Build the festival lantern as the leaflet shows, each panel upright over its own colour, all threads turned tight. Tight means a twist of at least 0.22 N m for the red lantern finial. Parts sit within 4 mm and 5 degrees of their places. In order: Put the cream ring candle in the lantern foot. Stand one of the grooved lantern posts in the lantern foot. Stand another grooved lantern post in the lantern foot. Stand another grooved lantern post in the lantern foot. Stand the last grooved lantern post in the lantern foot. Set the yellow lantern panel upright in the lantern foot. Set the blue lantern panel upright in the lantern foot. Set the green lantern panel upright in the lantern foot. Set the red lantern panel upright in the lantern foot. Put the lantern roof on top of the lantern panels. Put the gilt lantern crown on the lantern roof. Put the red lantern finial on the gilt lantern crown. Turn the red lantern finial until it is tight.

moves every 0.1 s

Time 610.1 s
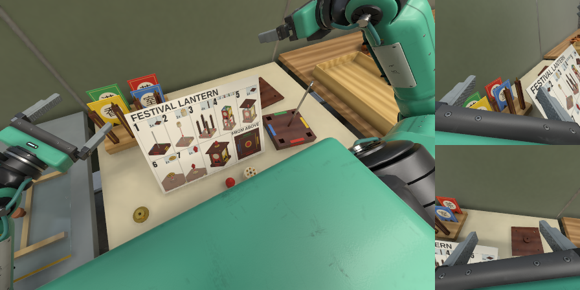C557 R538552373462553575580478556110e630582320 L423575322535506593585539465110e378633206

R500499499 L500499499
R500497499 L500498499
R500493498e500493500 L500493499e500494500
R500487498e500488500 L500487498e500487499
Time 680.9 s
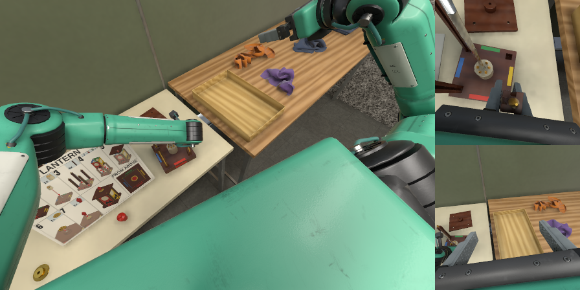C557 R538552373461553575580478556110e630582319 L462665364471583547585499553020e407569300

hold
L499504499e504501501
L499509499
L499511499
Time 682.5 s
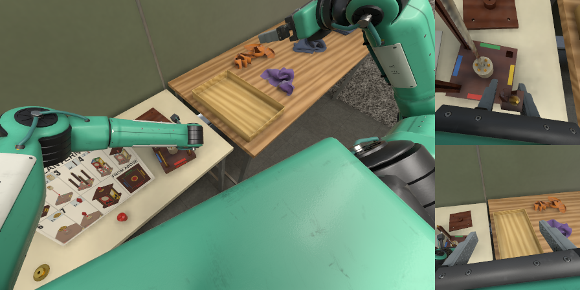C557 R538552373461553575580478556110e630582319 L463668363471583548585499553036e408571300

L504462491e495476502
L504457490e493471501
L499455487e488469498
L491455483499500499500e481470494
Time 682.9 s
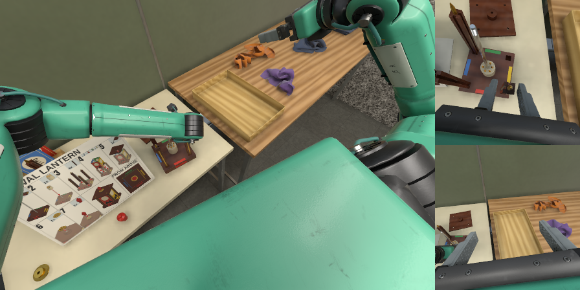C557 R538552373461553575580478556110e630582319 L464650359471583548585499553036e404558300

L480458480498499499500e472469488
L470462476497498498500e465471482
L465463475497498498500e463473478
L464464474497499498500e463473474
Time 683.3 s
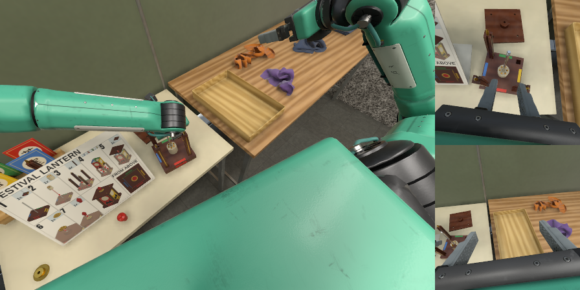C557 R538552373461553575580478556110e630582319 L452633350473585544584499555036e389545293

L465464475496499498500
L465464474496499498500
L463465474497498499500
L461468475497498498500e468478462
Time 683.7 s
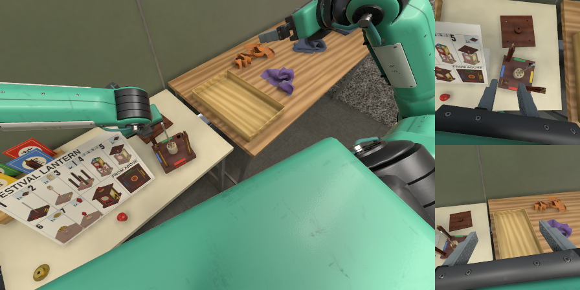C557 R539552373461553575580478556110e630582319 L437617340474588540583499556036e373534279

L459471475496498498500
L456475475496499498500
L453482477496499498500
L450488478497498498500e471497451
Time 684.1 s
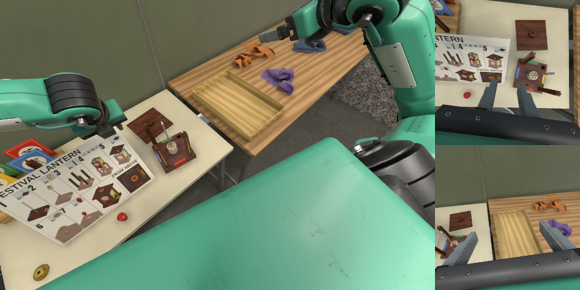C557 R539552373461553575580478556110e630582319 L420607331476590536582499557036e358528259

L448494480497498498500e475500452
L448498483497498498500e478505454
L447500486497499498500e481509456
L446500487497499498500e485509459
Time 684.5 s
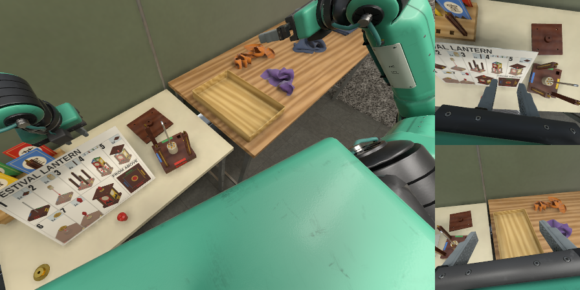C557 R539552373461553575580478556110e630583319 L395605324479593530580499559036e348530238

L446501489497498498500e488509463
L447504492497498498500e491510470
L448511495497499498500e494512479
L450517498497499498500e495513485
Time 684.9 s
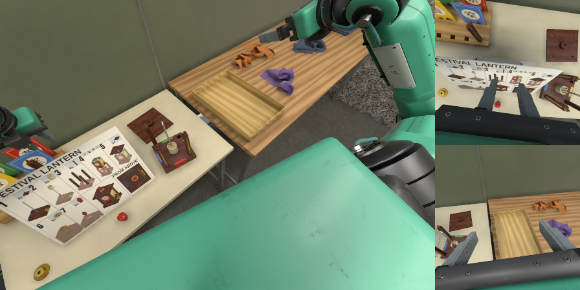C557 R539552373461553575580478556110e630583319 L374607321481595526579499561036e343534223

L452523501497498498500e497513495
L454528502497498498500
L456531503497499498500
L458532504498499498500
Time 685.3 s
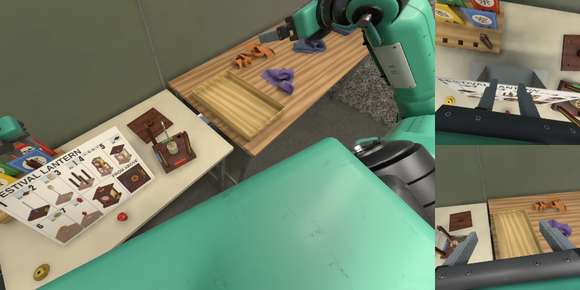C557 R539552373461553575580478556110e630583319 L350620322484597520578500563036e342540222

L459533505498499498500
L460534506497498498500
L460534506498498498500
L461533506498499498500e504516522
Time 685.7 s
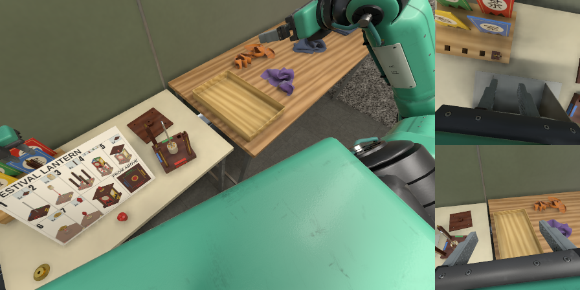C557 R539552373462553575580478556110e630583319 L332635325487598516576499565036e343548228

L466529505498499499500
L473521504499499499500
L486511501
L497503500
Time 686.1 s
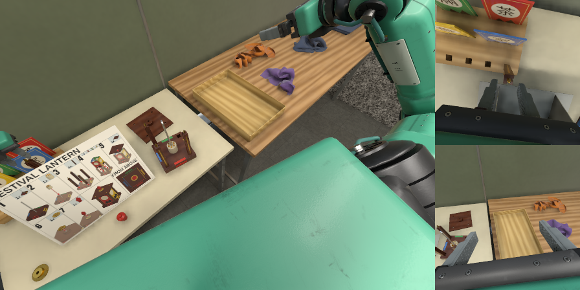C557 R539551373462553575580478556110e631581319 L320644326489599513576500565036e344552234

hold
hold
hold
hold
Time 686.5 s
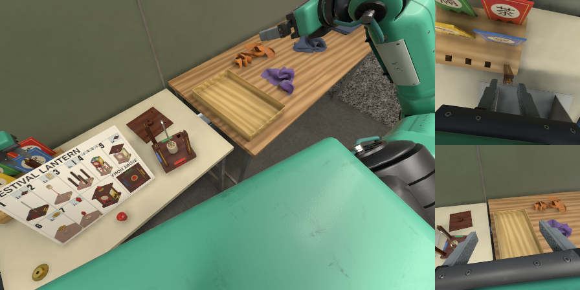C557 R539551373462553575580478556110e631581320 L320644327489598514576500565036e344552234

hold
L501499500
hold
hold
hold
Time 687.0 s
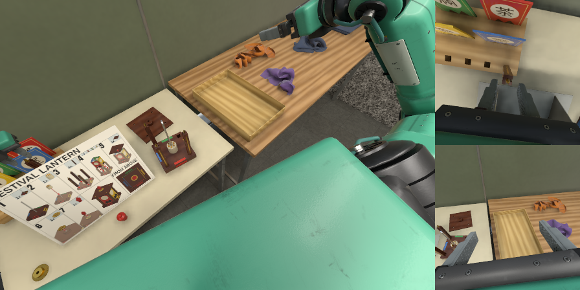C557 R539551373462553575580478556110e631581320 L320644327489598514576500565036e344552235

L499510500500500500510
L498520502500499501500
L497525503
L497525504
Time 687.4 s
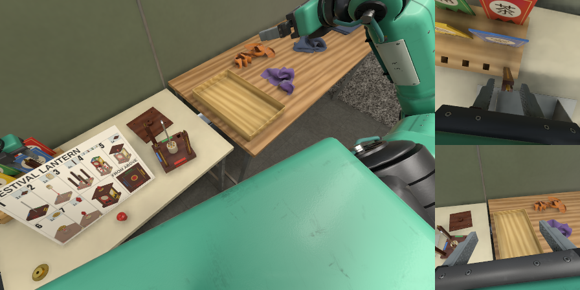C557 R539551373462553575580478556110e631581320 L319651328488598513575500566046e345556238

L498523502
L499519501
L499511500
hold
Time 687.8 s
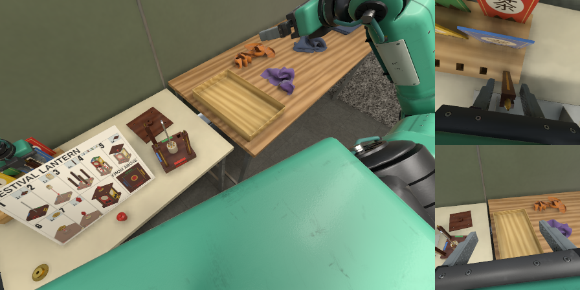C557 R539551373462553575580478556110e631581319 L318660329488598513575500566046e347561241

hold
hold
hold
hold
L501499499500500500460
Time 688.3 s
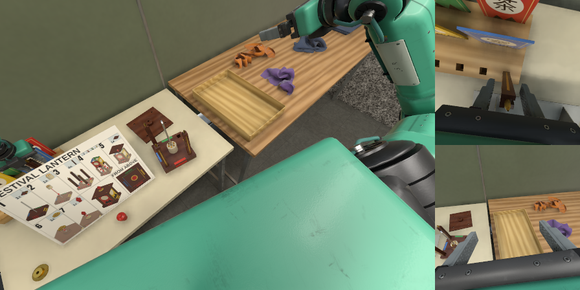C557 R539551373462553575580478556110e631581319 L318660329488598513575500566044e347561241

L501499499500500500460
L500499499500500500467
hold
L501492499
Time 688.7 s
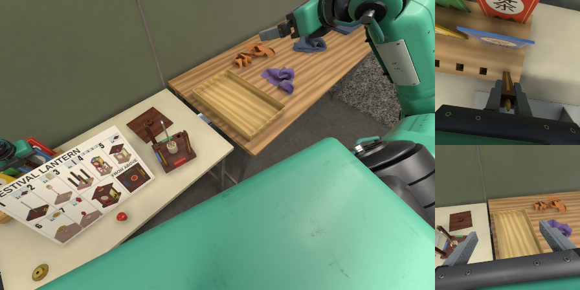C557 R539551373462553575580478556110e631581319 L318660329488598513575500566020e347561241

L501479499
L503468500500501500500
L508463502500504500500
L519464510500508500500
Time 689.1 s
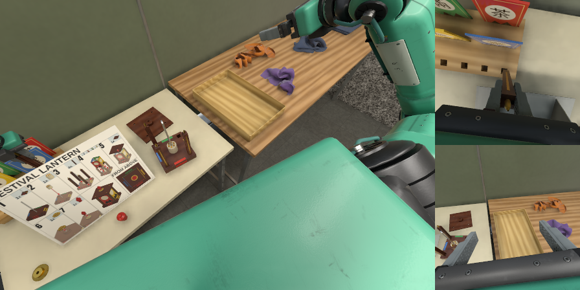C557 R539551373462553575580478556110e631581320 L321646331488598514578500563020e345555238

L531471519501513500500e503485508
L539480525501516500500e506488517
L543487527500518500500
L544492527500518500500
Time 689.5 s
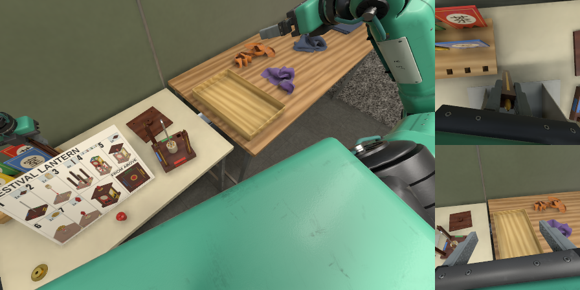C557 R539550373462553575580478556110e631580320 L338638342492598517591500542020e347549243

L544494528501518500500
L544498526501518500500
L544499527500517500500
L544500527500517500500
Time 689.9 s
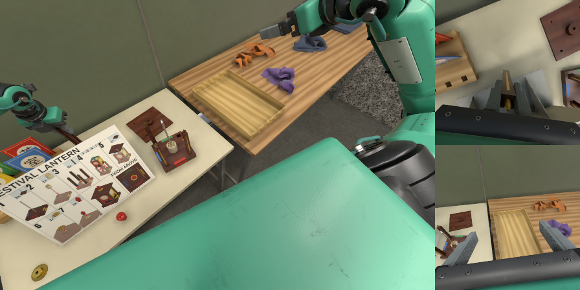C557 R539550373462553575580478556110e631580320 L358637354496598519599501516020e352550254

L545501527500518500500
L545501526500518499500e519504531
L544501525500517499500
L544502524500517500500
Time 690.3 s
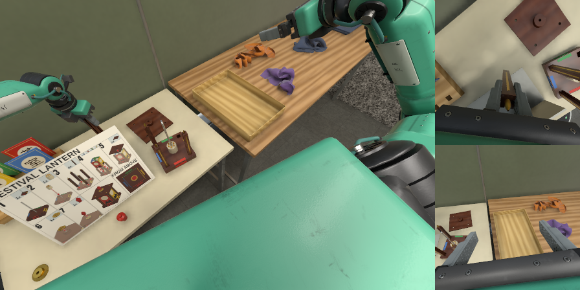C557 R539551373462553575580478556110e630581319 L378639366502598518599500489020e360552266

L545504523500518500500
L546503523500518500500
L546503522500518500500
L546504521500517500500
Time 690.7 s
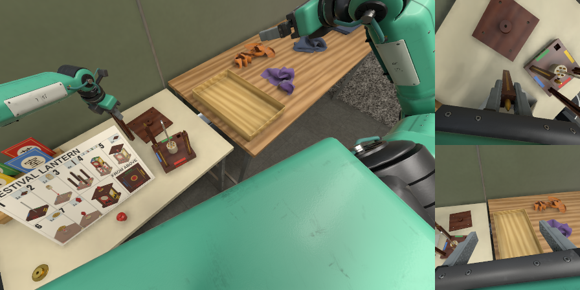C557 R539551373462553575580478556110e630581319 L398641376507598516593500462020e370557279

L547505519500517500500
L548506517500518500500
L548506514501518499500
L549506512501517499500
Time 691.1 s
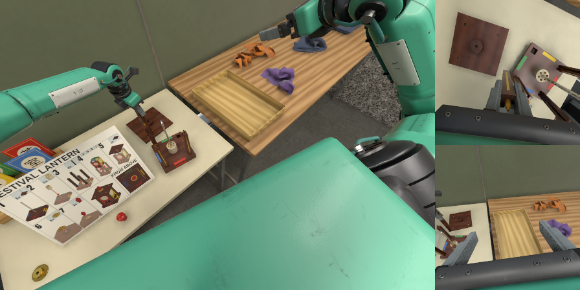C557 R539551373462553575580478556110e630581319 L420644383511598514579499439020e383561289

L549507509500517500500
L550508507500517500500
L550508505500517500500
L545507502500515500500
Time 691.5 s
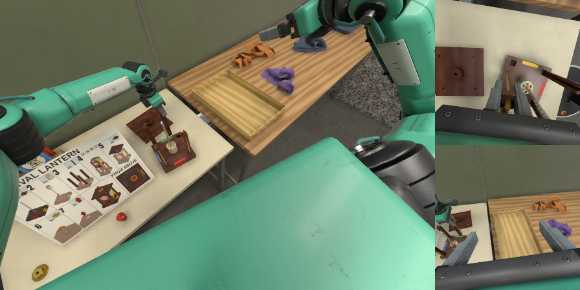C557 R539551373462553575580478556110e630581319 L442648387514598510561499421020e398566297

L537505501500513500500
L524503500500508500500
L511501499501503500500
L501499498501501500500
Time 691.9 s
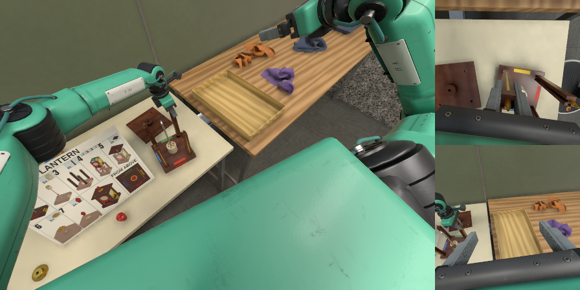C557 R538551372461553575580478556110e630580319 L451650387515598509553500415020e405568300

Le504497503
hold
hold
hold
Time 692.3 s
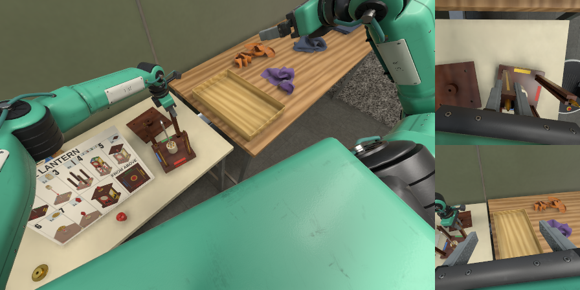C557 R538551373461553575580478556110e630580319 L451649387515598509552500415020e405567300

hold
hold
L498499497
hold
hold
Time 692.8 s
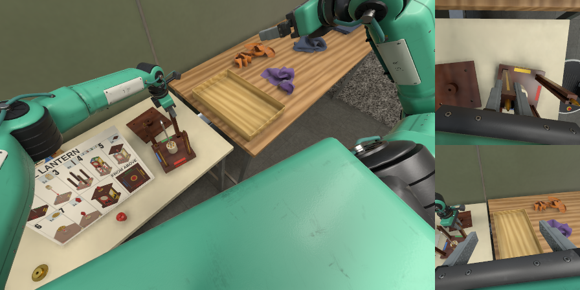C557 R538551373461553575580478556110e630580319 L450650387515598509552500415020e405567300

L500498498
hold
hold
L499501498
L498504499500499500500
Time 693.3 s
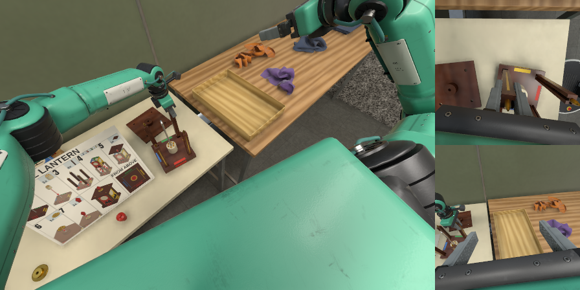C557 R538551373461553575580478556110e630580319 L450650387515598509553500415020e405567300

L498505499
L499504499
L499501499501500500500
hold
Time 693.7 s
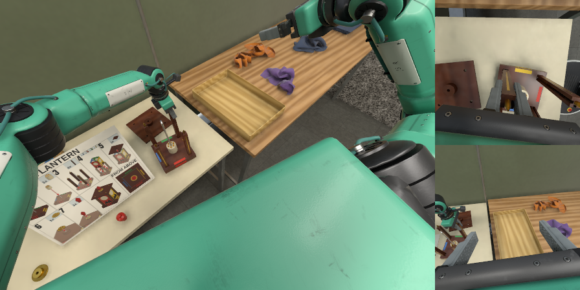C557 R538551373461553575580478556110e630580319 L450652387515598509553500415020e405568300

hold
hold
L500501499
L500502499
L500503499
